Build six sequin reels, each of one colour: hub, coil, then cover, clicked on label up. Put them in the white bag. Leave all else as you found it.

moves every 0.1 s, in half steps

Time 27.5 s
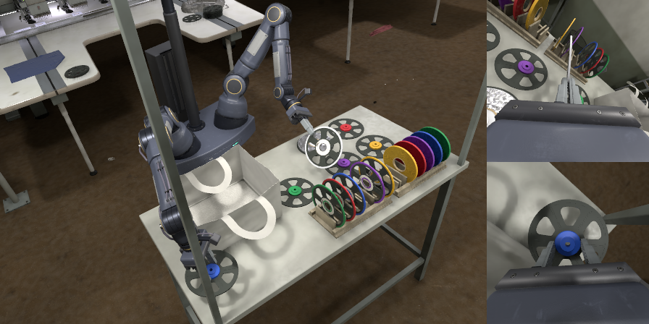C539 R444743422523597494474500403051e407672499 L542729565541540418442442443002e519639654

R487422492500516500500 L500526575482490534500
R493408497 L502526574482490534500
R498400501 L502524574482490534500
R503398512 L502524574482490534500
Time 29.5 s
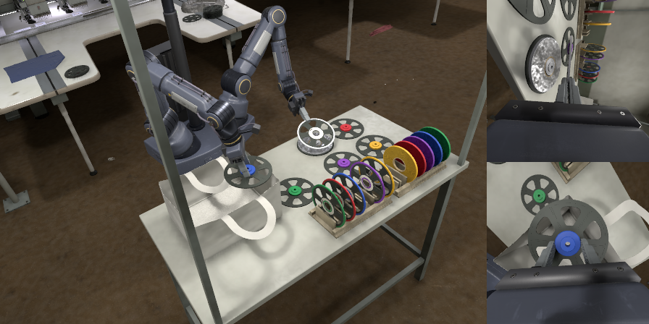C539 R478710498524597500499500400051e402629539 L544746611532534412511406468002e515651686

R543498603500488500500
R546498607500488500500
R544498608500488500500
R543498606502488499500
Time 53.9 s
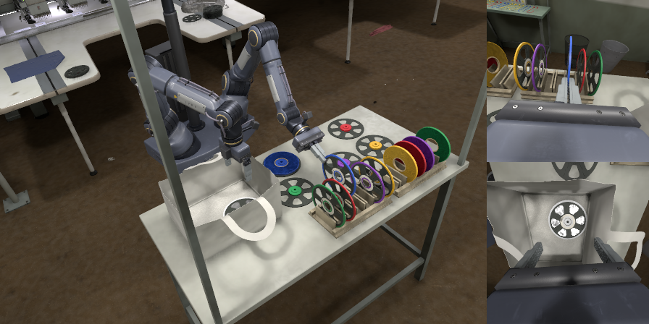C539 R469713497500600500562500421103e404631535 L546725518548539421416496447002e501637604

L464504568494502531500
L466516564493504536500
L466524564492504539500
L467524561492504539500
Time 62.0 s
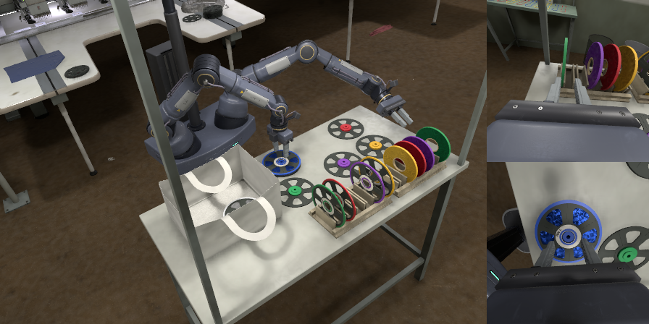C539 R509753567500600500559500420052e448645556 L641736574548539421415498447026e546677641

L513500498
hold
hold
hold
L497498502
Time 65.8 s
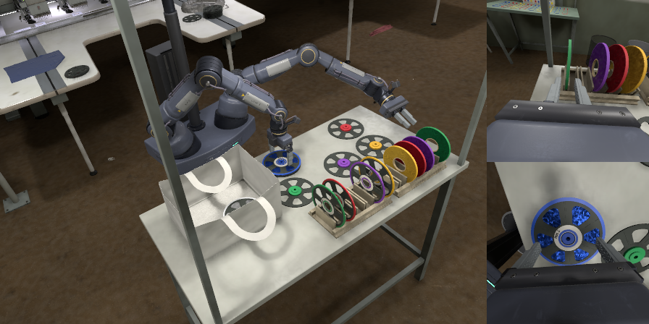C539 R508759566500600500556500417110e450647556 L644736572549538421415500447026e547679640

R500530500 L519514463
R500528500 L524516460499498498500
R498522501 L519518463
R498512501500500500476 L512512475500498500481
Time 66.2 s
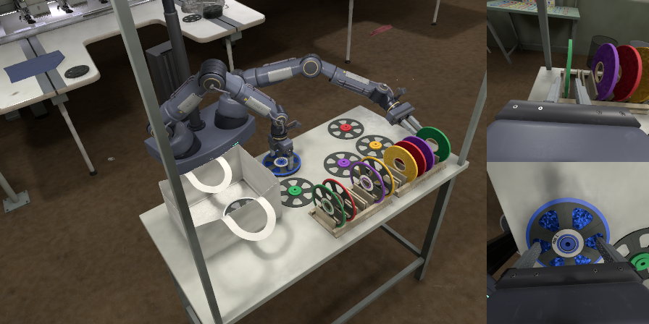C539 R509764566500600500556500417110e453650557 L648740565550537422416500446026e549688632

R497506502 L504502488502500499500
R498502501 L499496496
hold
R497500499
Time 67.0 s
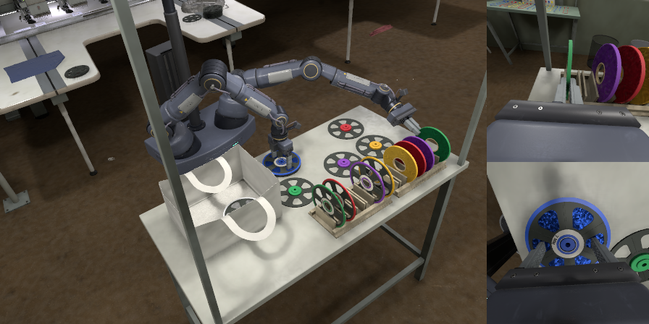C539 R509765566500600500556500417091e454651557 L649740564550538422416500446006e549690630

R497492499500500500505 L489464512
R496480498 L481446522
R494466499 L468436541498500501500e483424546
R493456497 L452438557497500502500
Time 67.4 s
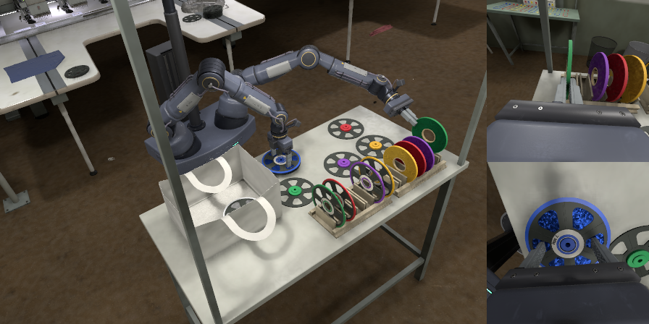C539 R508761566499600500556500417091e452649557 L645730570550538422416500446006e547679635

R492436491 L433450565496500508500
R488418486 L418466560496500515500
R485400478501498497500 L404480555494500523500
R484392477 L395490549492500527500
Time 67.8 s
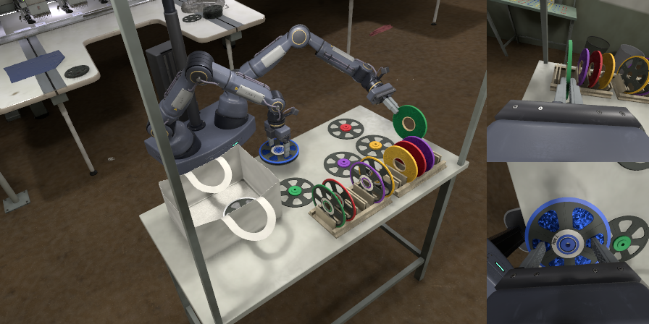C539 R506743563501600500556499417091e443641555 L628724582545541421417487446006e538661648

R483390475500498500500 L393500538491500530500e456444542
R483394475 L394506526491500530500
R482394469500498500500 L392512498491500533500
R478404464500496500500 L394516472491500533500
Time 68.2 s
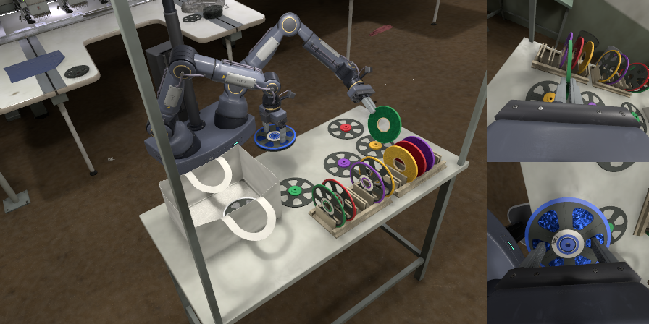C539 R504724558500600500557500418091e431634552 L609725586538545419421469446006e529649655

R470428448 L398520453491500533500
R461454432 L397524444489498534500
R450478415500498500500 L398524441490498536500
R443490405 L396524440492500534500
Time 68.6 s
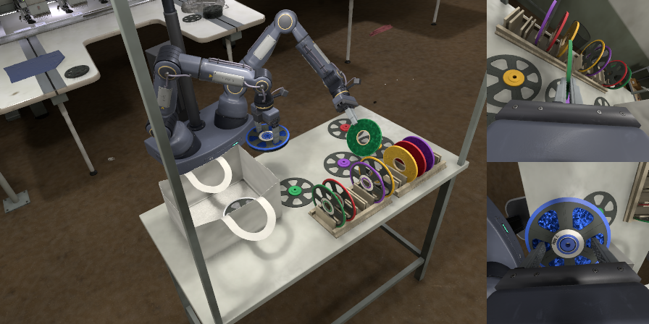C539 R495713542500600500559500419091e421630548 L586731574526548416434445449006e526646653

R442498404500498500500 L399522443491500533500e501500494
R443498401498498501500 L398522441489500534500e507506496
R443498401 L397524444489498534500
R443498401500498500500e466498482 L398522441491500533500
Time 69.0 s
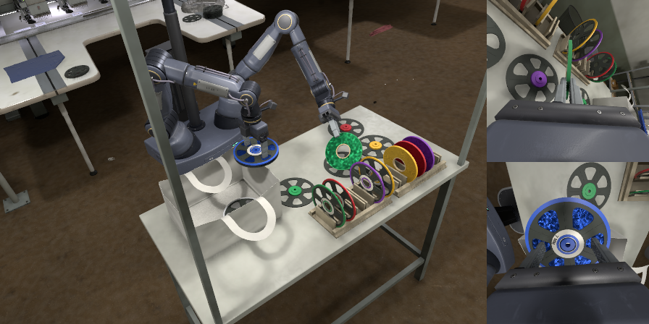C539 R483713522500600500560500420091e412630542 L565736562516547413450428452006e527646651

R441498402500498500500e470500481 L398522441491500533500
R444498403 L398520441491500533500
R446498409497498499500 L396522442490498536500
R455498422 L400520442491500533500
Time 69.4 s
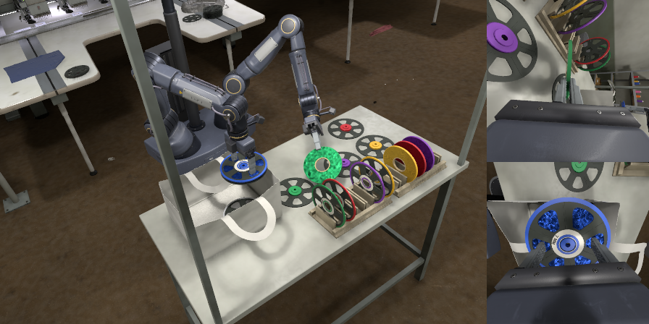C539 R472713503500600500561500421091e406630537 L544741550505544410470415457006e531650647

R467496448 L399522443491500533500
R482498469 L401520443491500533500
R492498488 L408518449490498531500
L419516456492498527500
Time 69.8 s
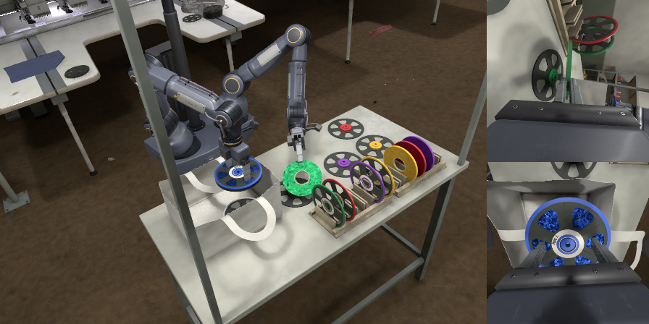C539 R469713496500600499561499421091e404631536 L525746539497538408491408462006e536657637

L443512469493500519500
L466504482495500511500
L486500493498500504500
hold
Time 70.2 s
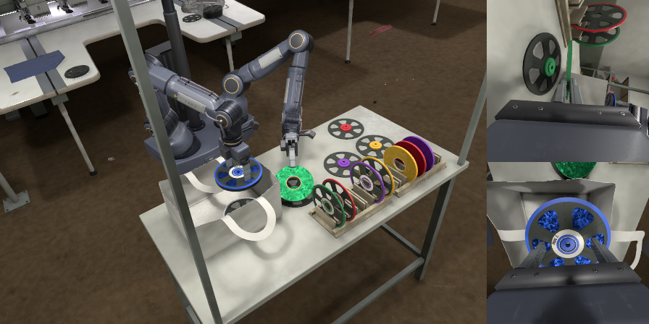C539 R469713497500600499561499421091e404631536 L518747535494536407497407464006e538661631

hold
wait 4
L499498503
hold
hold
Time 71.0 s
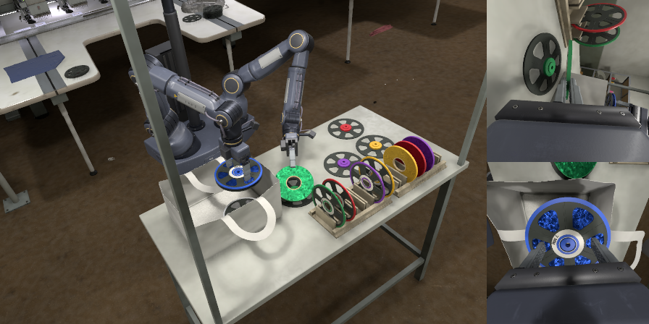C539 R469713497500600499561499421091e404631536 L519747535494536407497407464006e538661631

hold
R497512502 L501504502498500501500
R498528501 L502512503
R498556501 L503518505
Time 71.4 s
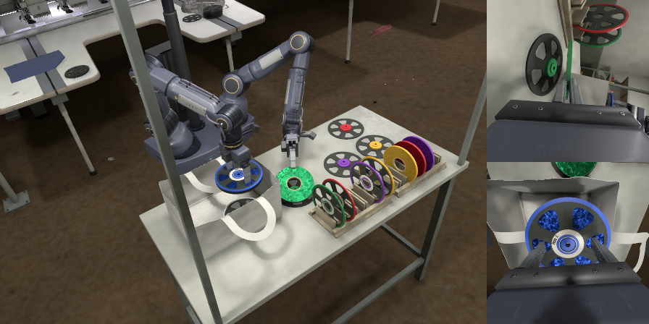C539 R469717497500600499561499421091e405631535 L519749536494536407498407464006e539663631

R498580501 L503522505
R497596502 L501518504
R498600501 L499512503500500500540
R498600501 L498504501500500500540
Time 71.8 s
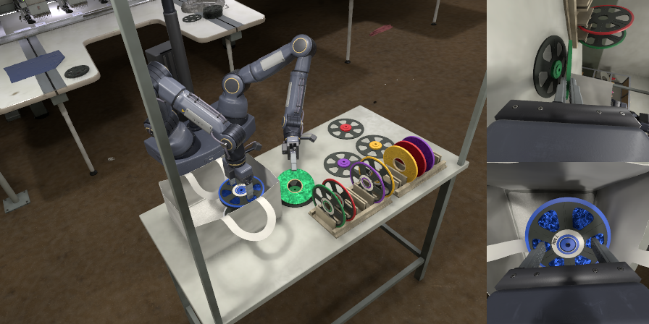C539 R469737497500600499562500421091e410635530 L520752536494536407498407464006e541666631

R498600501 L498502501500500500540
R497594502 L498500501500500500540
R497582502 L498500501500500500540
R498560501 L498498501500500500540
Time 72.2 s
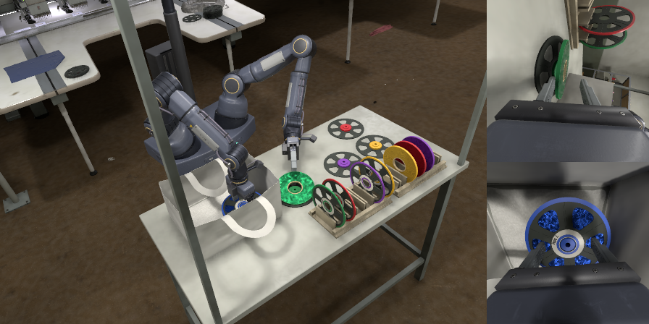C539 R469756497500600499561500421091e418642524 L520753536494536407498407464056e541667631

R498540501 L498498501499500498540
R498520501 L498498501499500498529
R498506501500500500512
R498502501
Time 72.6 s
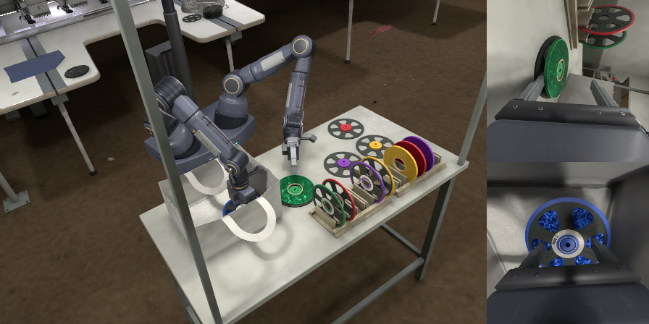C539 R469761497500600499562499421091e420645522 L520753536494536407497407464092e541667631

hold
R498500501
hold
L498498504
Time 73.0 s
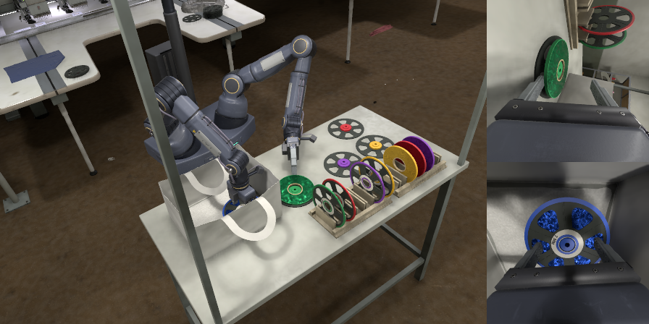C539 R469761497500600499562500421103e421645522 L520753536494536407497407464092e541667631

L498498508
R498496501 L500492517
R498488501 L500482524500500500460
R498468501 L499466530501500497460
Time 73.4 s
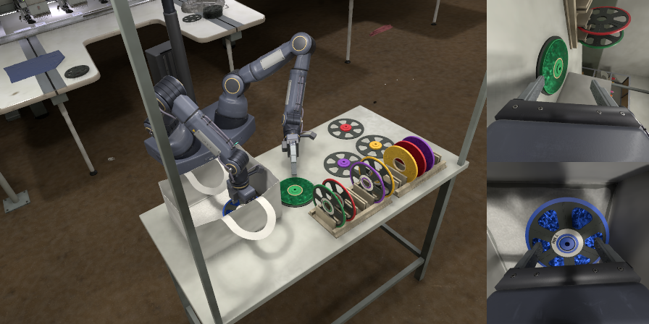C539 R469760497500600500562500421103e420645523 L520751539494536407497407464092e541665633

R498446501 L496456529503500493460
R498422501 L494456523505502482500
R498406501 L490462517506502474500
R500396500 L488470511509502467500
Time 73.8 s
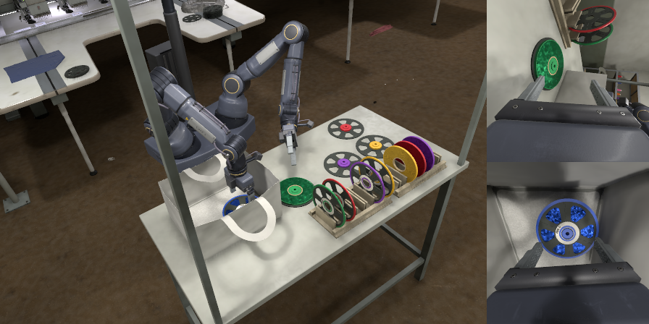C539 R469745497500600499561499421103e414639527 L519743544497539408486409462091e534654637

R498396501 L487478506510502464500
R498394501 L487480506510502462460
R498398501500504500500 L486480507511500459464
R497410499500514500500 L486480507511500459500
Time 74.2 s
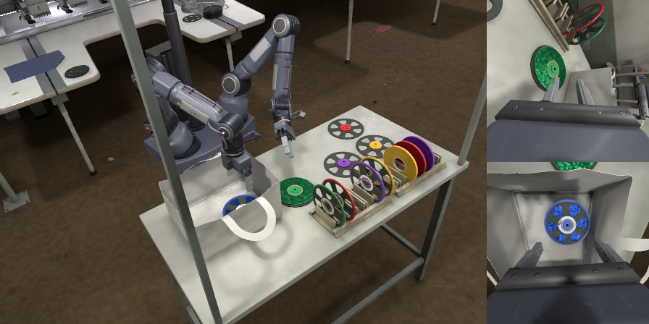C539 R469722497500600499560499420103e406633533 L516738545510545411460420455027e524643632

R498426501503522501500 L488480503510502462500
R498450501503526501500 L492482498510502462500
R498472501500526500500 L495482489510502462500
R498488501498520501500 L503488469510502462500
